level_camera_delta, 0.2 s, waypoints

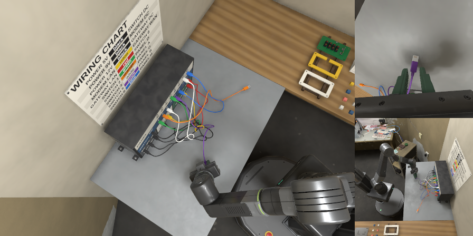R 108 1071 129, 12 87 47, -86 33 -39, 23. Base. Camera 1878, -1 95 30, 100 1 0

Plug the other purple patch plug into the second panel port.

R504511501500500500477 B500500500
